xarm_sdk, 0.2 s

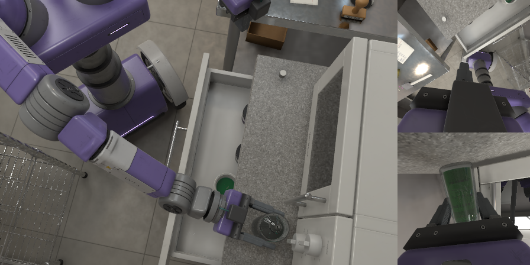R 765 121 227, 79 59 -18, -60 80 -1, 60. L 378 295 371, 0 0 -100, 0 -100 0, 0. Camera 675 -11 1040, -22 14 -97, 56 83 0
right.set_servo_cartesian([765.1, 121.3, 226.8, -176.9, 79.9, -140.0])
right.set_gripper_position(540)
left.set_servo_cartesian([377.9, 295.3, 370.9, 180.0, 0.1, 0.0])
left.set_gripper_position(0)

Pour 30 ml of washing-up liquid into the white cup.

right.set_servo_cartesian([769.6, 126.0, 218.5, -180.2, 79.9, -143.4])
right.set_gripper_position(452)
left.set_servo_cartesian([377.4, 295.2, 371.2, 180.0, 0.0, 0.0])
